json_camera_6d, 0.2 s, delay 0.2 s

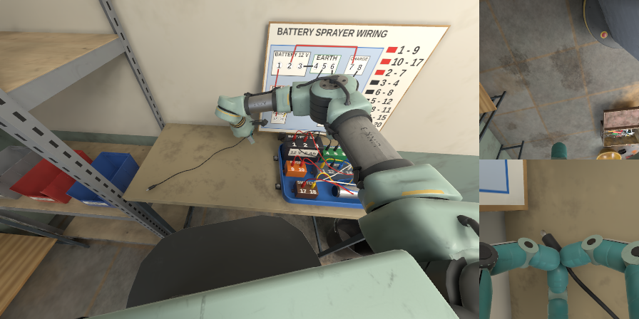R 43 -109 720, 32 22 92, -52 85 -2, 2, tips 0 -8 131, 10 4 132, -8 3 132. L -410 93 188, 0 64 77, 98 -13 11, 142, tips 0 82 147, 71 -41 147, -71 -41 147. Base. Head -10 50. Camera 530, 0 -64 -77
{"right": {"position": [0.043, -0.109, 0.720], "rotation": [0.791, 0.475, -0.386, -0.522, 0.853, -0.019], "gripper": 0.002, "thumb": [0.000, -0.008, 0.131], "index": [0.010, 0.004, 0.132], "middle": [-0.008, 0.003, 0.132]}, "left": {"position": [-0.410, 0.093, 0.188], "rotation": [-0.173, -0.757, 0.631, 0.985, -0.132, 0.112], "gripper": 0.142, "thumb": [0.000, 0.082, 0.147], "index": [0.071, -0.041, 0.147], "middle": [-0.071, -0.041, 0.147]}, "base": [0.000, 0.000, 0.000], "head": [-0.173, 0.874]}

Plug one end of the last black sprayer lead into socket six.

{"right": {"position": [0.042, -0.110, 0.716], "rotation": [0.790, 0.474, -0.388, -0.521, 0.853, -0.020], "gripper": 0.000, "thumb": [0.000, -0.008, 0.131], "index": [0.005, 0.003, 0.129], "middle": [-0.003, 0.002, 0.129]}, "left": {"position": [-0.410, 0.092, 0.188], "rotation": [-0.173, -0.757, 0.630, 0.985, -0.131, 0.112], "gripper": 0.142, "thumb": [0.000, 0.082, 0.147], "index": [0.071, -0.041, 0.147], "middle": [-0.071, -0.041, 0.147]}, "base": [0.000, 0.000, 0.000], "head": [-0.173, 0.874]}
